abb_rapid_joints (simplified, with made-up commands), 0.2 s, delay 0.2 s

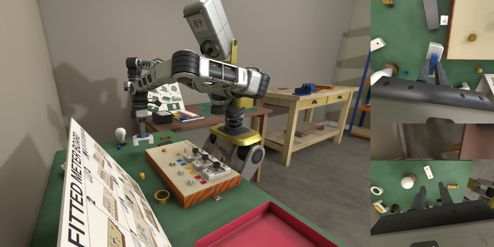R joints 126 64 -114 115 -73 92 125, 380 -279 1001, 0 0 -100, -97 -24 0, 32. L joints 105 -1 -110 81 -72 73 -114, 419 -69 899, 1 0 -100, 20 98 0, 15. Torso joints 363. Base. Camera 621 705 1183, -46 -84 -29, -87 49 -2
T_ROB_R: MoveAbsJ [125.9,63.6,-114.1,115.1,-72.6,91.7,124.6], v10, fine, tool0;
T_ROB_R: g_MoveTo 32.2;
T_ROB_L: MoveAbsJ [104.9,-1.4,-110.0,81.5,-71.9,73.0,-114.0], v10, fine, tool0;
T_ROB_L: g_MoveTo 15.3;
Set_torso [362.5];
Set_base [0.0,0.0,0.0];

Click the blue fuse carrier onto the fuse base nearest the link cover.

T_ROB_L: MoveAbsJ [113.8,15.1,-110.2,106.1,-70.6,72.0,-103.6], v500, fine, tool0;
T_ROB_L: g_MoveTo 0.3;
